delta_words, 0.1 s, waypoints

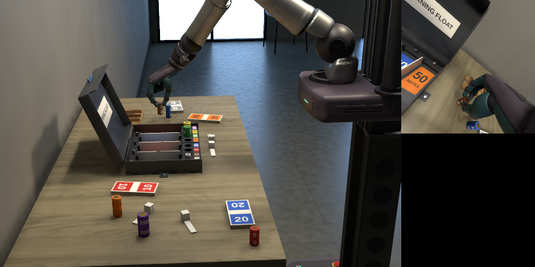R -149 587 1768, 0 100 0, -100 0 -4, 10, tips 15 35 125, 24 60 125, 6 60 125, -10 41 58, -22 41 53. Base. Camera 671, -1 37 93, 100 1 0

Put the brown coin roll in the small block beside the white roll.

R right 40 up 25 near 129 tipaway 0 close 10t501514496i499494498m500493497r500500499l500501498 B501499500
